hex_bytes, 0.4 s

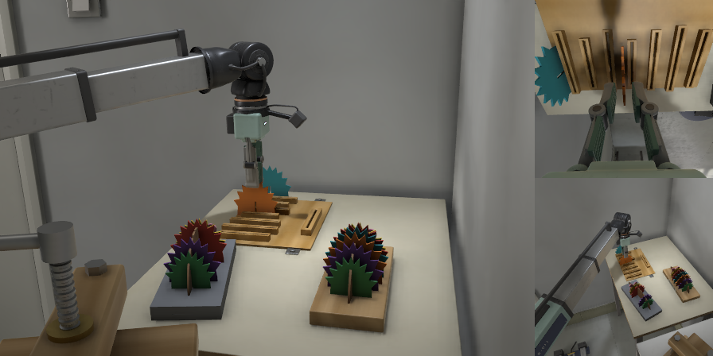R -36 316 1068, 0 100 0, -25 0 -97, 20. Base. Camera 401, -1 28 96, 100 3 0

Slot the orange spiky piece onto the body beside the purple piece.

8008007EC800800800FFF800800800
